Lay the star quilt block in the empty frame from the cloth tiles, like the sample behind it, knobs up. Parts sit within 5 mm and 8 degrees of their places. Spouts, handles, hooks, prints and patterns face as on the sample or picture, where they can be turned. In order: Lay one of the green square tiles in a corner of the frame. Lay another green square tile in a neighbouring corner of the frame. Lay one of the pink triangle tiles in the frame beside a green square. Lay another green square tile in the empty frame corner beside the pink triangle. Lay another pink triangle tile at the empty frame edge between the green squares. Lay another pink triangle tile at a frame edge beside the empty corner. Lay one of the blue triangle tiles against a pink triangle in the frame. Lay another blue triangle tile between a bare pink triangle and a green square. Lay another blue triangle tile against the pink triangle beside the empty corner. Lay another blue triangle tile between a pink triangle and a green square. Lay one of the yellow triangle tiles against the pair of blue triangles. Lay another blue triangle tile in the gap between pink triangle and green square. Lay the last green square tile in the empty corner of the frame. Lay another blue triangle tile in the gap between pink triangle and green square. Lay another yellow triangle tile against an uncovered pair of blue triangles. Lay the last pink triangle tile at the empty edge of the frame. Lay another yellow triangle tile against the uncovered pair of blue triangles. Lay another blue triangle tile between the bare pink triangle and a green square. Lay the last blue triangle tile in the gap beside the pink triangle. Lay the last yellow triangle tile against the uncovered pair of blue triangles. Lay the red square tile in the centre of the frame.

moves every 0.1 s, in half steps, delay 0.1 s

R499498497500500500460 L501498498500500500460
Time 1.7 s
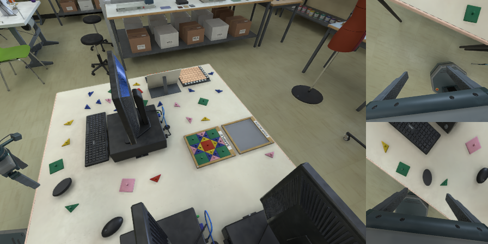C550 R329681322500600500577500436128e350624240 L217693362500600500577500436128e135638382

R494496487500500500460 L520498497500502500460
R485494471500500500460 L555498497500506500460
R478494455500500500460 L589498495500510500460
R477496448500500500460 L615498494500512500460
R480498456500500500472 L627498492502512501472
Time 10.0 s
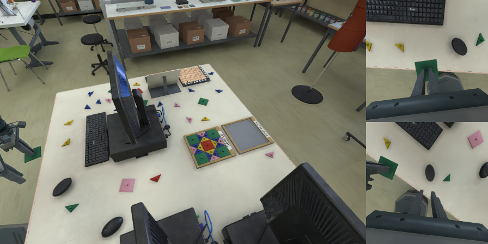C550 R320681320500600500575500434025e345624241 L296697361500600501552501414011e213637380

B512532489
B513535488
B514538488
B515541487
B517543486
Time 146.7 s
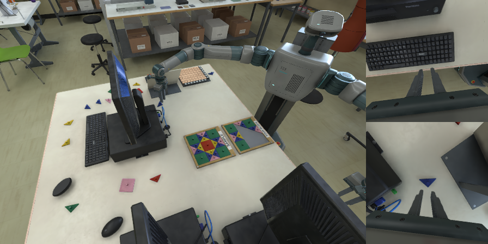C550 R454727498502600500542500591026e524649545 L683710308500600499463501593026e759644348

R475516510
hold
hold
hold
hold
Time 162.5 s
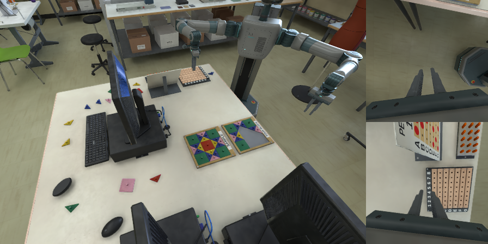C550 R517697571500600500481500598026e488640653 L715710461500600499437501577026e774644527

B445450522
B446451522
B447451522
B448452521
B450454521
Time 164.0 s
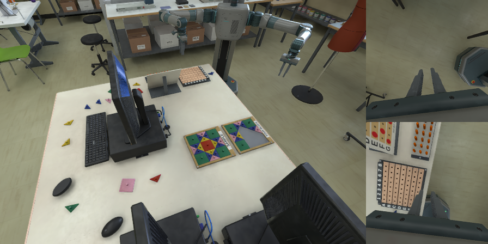C550 R492697633500600500461500592026e447640706 L708709566500600499422501562026e753644641

B476479510
B480482509
B483485507
B486488505
B490491504
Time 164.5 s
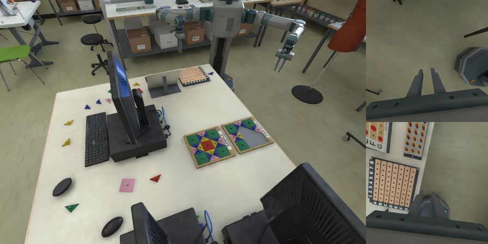C550 R487697642500600500458500591026e441640713 L705709582500600499420501560026e748644657

B493494503
hold
B499498500
B501495501
B502490503
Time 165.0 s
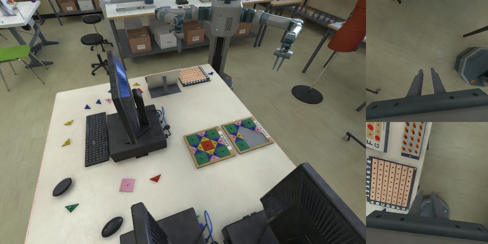C550 R486697644500600500457500590026e439640714 L705710585500600499420500559026e747644660

B503486504
B503481505
B504477506
B504472507
B505468508
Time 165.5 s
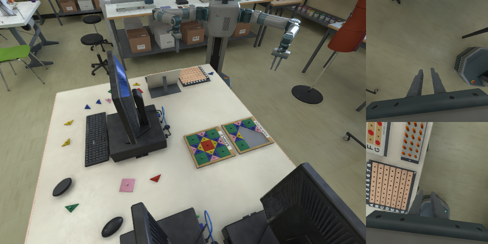C550 R478697641500600500456500590026e429640710 L698710587500600499418500558026e738644662

B506464510
B507461511
B507457511
B508453512
B509449514
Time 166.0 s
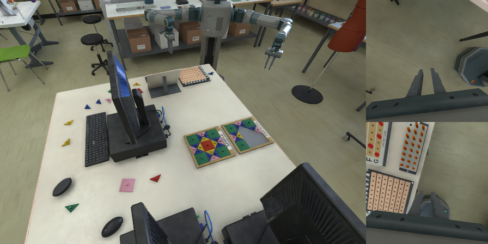C550 R462697636500600500452500588026e408640702 L683710590500600500416500555026e719644667

B510446515
B510443515
B510440516
B511437517
B511435517
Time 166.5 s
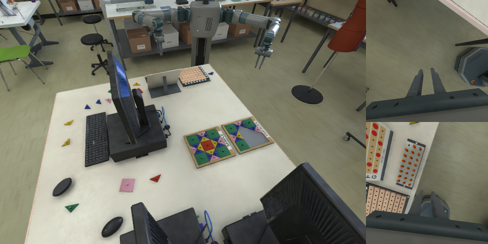C550 R438697626500600500447500585026e380640689 L661710593500600500413500550026e692644672

B512432517
B512430518
B513429519
B513428519
B513427520
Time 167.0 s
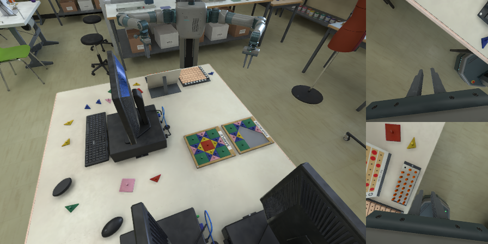C550 R409697612500600500442500581026e346640671 L634709594500600499410501544026e659644675

B513426520
B513425520
B513424520
B514425520
B514425520
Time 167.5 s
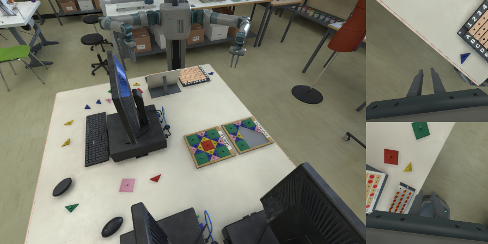C550 R379697595500600500436500577026e312640649 L605710594500600500407501537026e624644677

B513426520
B513426520
B513427519
B513428519
B512430518
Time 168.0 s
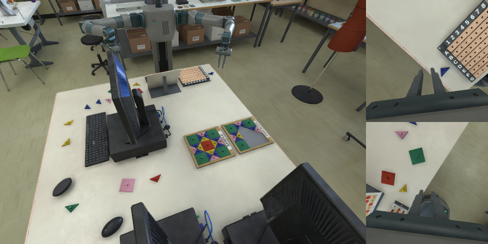C550 R351697576500600500430500572026e280640625 L576709592500600500405501530026e589644676

B512432518
B511435518
B511437517
B511439516
B510442515
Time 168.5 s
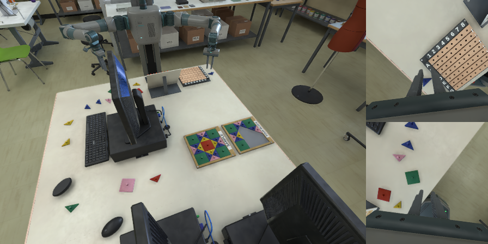C550 R327697558500600500426500567026e254640602 L551709588501600500403501524026e559644673

B509445515
B509448514
B509451513
B508455512
B507459511
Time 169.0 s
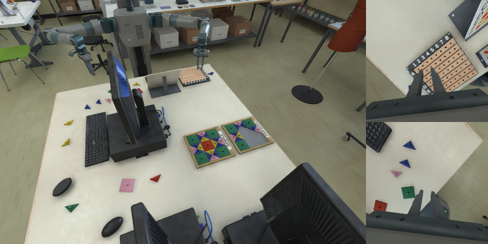C550 R308697541500600500422500563026e234640583 L531709584501600500402501519026e535644669

B506463510
B505467509
B505472508
B504476506
B503480505
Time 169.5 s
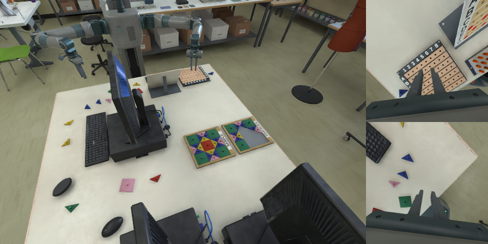C550 R297697531500600500420500560026e222640571 L518709581501600500401501515026e521644666

B502484504
B502489503
B501493502
hold
hold
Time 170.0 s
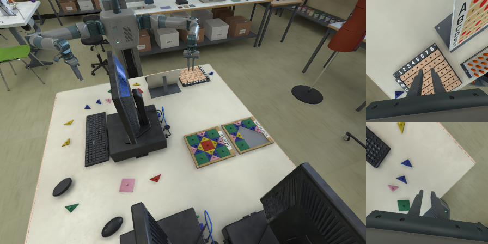C550 R293697527500600500420500559026e219640567 L513709579501600500401501514026e516644665

hold
hold
hold
R508504469500502500500 L464498493500502500500
R517510438500506500500 L430498487500504500500
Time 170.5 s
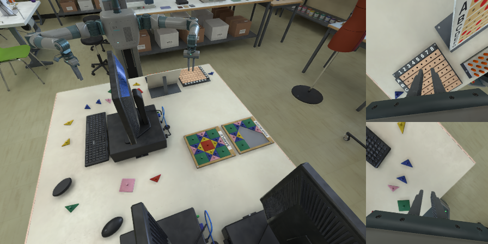C550 R293697527500600500420500559026e219640566 L514710580500600500401501514026e516644665

R524526413500508500500 L395498478500506500500
R525540407500510500500 L378500473500506500500
R523554410498510499500 L367498473500506500500e486496441
R520564418498510499500 L364498474500506500500
R520570424498508499500 L362496474499506502500
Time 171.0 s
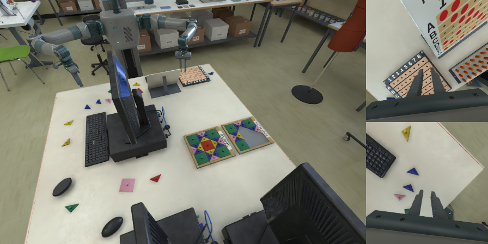C550 R298705509500600501423500564026e229642557 L491710574501600500402501518026e514644655

R519576426497508501500e552522458 L363498472501506503500
R520580431497508501500 L363498472501506503500
R519584432497508501500 L365500473499506502500
R516582440498510499500 L365500473499508502500
R513574449498510499500 L365498473e454498406
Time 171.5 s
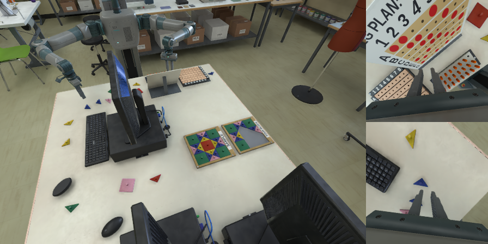C550 R303721494500600501427499569026e240648549 L462710568501600500402501522026e508645638

R508550467 L365498473500506500500e448496401
L365496473500506500500e438492398
R501506496 L364498474500508500500
L364498474499506502500
L365498473499506502500
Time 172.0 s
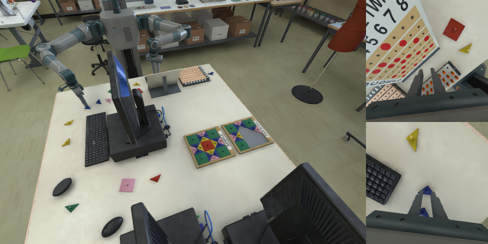C550 R304730488500600501430500571026e243651547 L434710562501600500404501527026e495643616

L366498471499506502500
L366498471499506502500
L365498473499506502500
L367498473499506502500e397500416
L367500473499506502500e395498422
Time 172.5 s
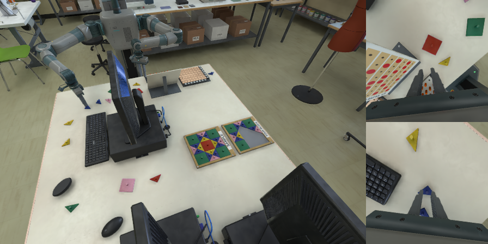C550 R304730488500600500430500571026e243651547 L405710555501600500405501531026e476644597

L367502473499506502500e388496428
L367508473499506502500
L369518474500506500500
L371526475500506500500
L374540476497508501500
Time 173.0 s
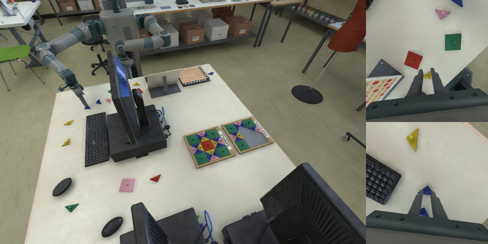C550 R304730488500600500430500571026e243650547 L377712549501600501406500535026e451645583

L377550475497508501500
L381560475
L387566477499506502500
L401564480497506501500
L418558484497506501500e414534489
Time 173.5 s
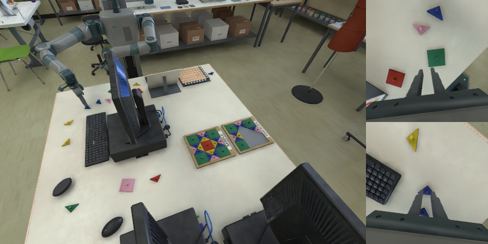C550 R304730488500600500430500571026e243650547 L352723543501600501408500539026e427653576

L448538491497504501500
hold
L494502500
hold
hold
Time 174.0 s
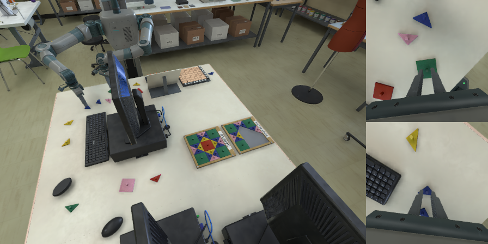C550 R304730488500600500430500571026e243651547 L343730541500600500409500541026e420655576

hold
hold
hold
L505498504
hold
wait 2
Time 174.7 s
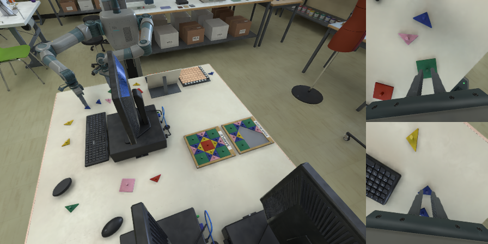C550 R304730488500600500430500571026e243651547 L343730541500600500409500541026e421656576

hold
R501512503 L499514504
R501526503 L498530506
R501534503 L498536506
R499530502 L499530502
R501518503 L501518503
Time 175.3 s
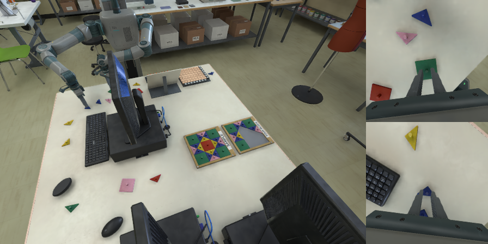C550 R304734488500600501430500571026e244653547 L343734542500600500409500541026e420659576

L501508503
hold
hold
R501498503500500500481 L501498503500502500481
hold
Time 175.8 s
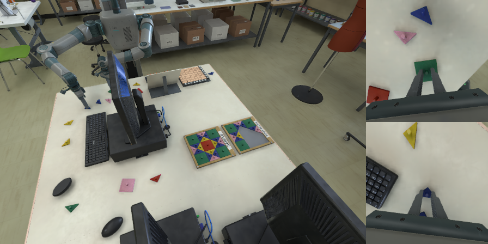C550 R304736488500600500430500571025e244654547 L343736542500600500409500541026e420660576

L501498503
hold
R499498502499500502496
hold
hold
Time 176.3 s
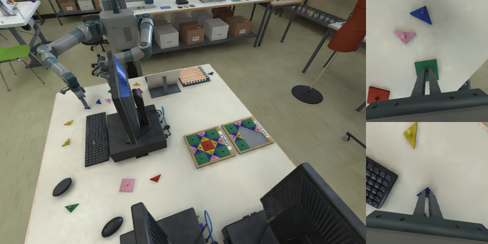C550 R304736488500600500430500571011e244654547 L343736542500600500409500542011e420660576

hold
R501472503 L501472503
R503444503500504500500 L504446501
R509410510498510499500 L511412504
R514392518498518499500 L521394506e522438498
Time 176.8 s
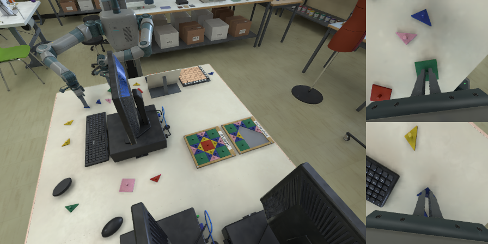C550 R304729488500600500431500573011e243651547 L343729542500600500409500542011e421656576

R525386531500522500500 L537386510e534434500
R536388541500524500500 L551390511502502501500e552436505
R549400557502526501500 L570402513
R560414568502526501500e510462495 L586414515
R568428579502524501500 L600428518500502500500
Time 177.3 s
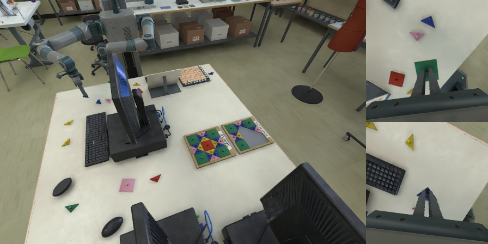C550 R312708497500600500445500584011e243642547 L355708544500600500410500543011e433643577

R573440585500524500500 L607442521
R577454591501524498500 L613454523500504500500e601476534
R581464592503524499500 L617466523e599482537
R582476595503526499500 L619474524e603484545
R582484593502526501500 L619482524501502498500
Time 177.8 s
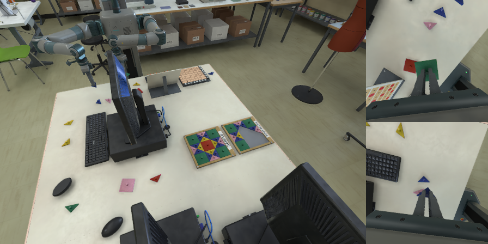C550 R328698516500600500461500592011e248636544 L378698548499600500411499545011e455638585

R576490588500526500500 L614490522
R567492579501522498500 L599492520501502498500
R544494553501516498500 L567496515
hold
R507498511
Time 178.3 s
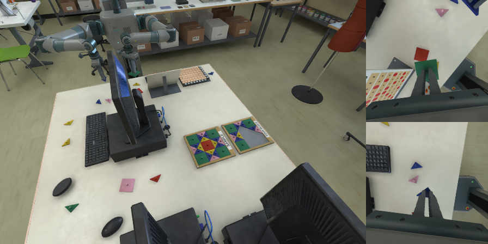C550 R340697529500600500475500597011e256635541 L396697551500600500411500546011e470637593

hold
hold
R501498503
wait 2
R504498501
hold
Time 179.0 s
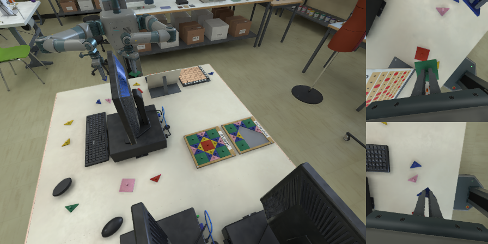C550 R340697530500600500475500597011e256635541 L396697551500600500411500546011e470637593

hold
hold
hold
B500501500
B500504499
B499508498
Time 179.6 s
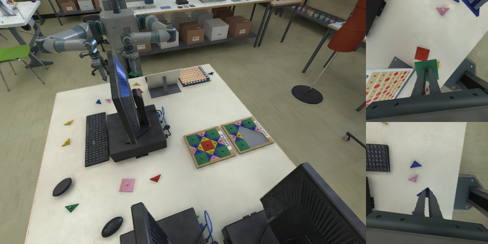C550 R341697530500600500475500597011e257635541 L396697551500600500411500546011e470637593

B499513497
B499517497
L503498503 B499522496
R501498503 B499526495
B499530494
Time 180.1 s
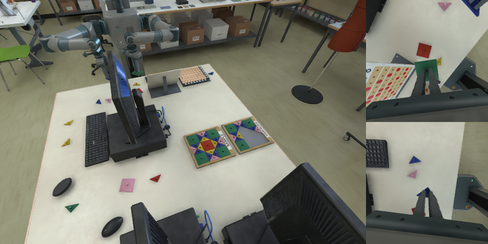C550 R348697534500600500476500597011e264635546 L404697555500600500412500547011e478637596

B498533493
B498537492
B498541491
B498545491
B497549490
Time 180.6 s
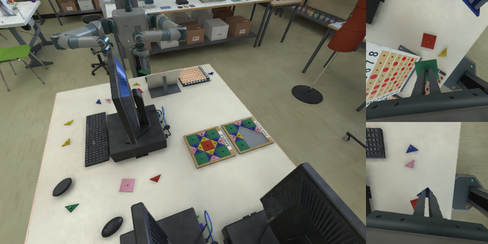C550 R362697542500600500479500598011e279635557 L419697561500600500413500550011e494637600

B497552489
B498555489
B498558489
B497561488
B497563487
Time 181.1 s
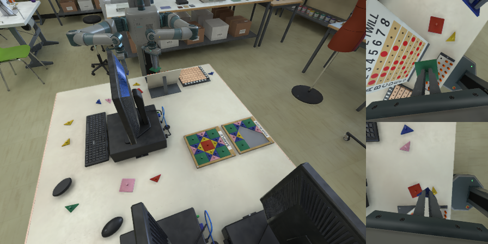C550 R384697553500600500483500599011e302635572 L442697570500600500415500553011e519637606

B497566486
B497568486
B497570485
B497571485
B497573485
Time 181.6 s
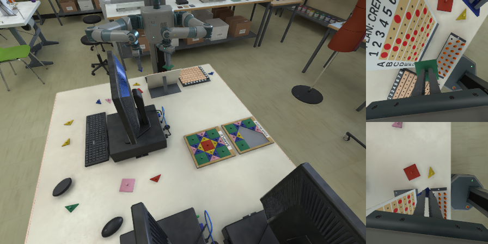C550 R412697566500600500489500599011e330635589 L470697579500600500418500558011e548637611

B497574485
B497576485
B496576485
B496576484
B497577484
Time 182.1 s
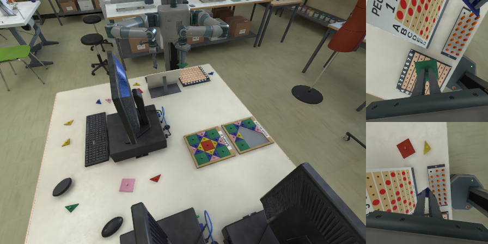C550 R443697578500600500495500600011e362635606 L502697588500600500422500562011e582637615

B497577484
B497576484
B497576484
B497575485
B497574485
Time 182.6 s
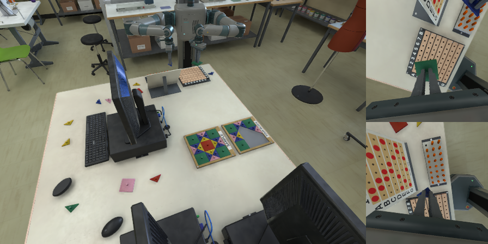C550 R474697588500600500500500600011e396635621 L534697595500600500426500567011e615637617

B497573485
B497572485
B497569486
B497567486
B497565487
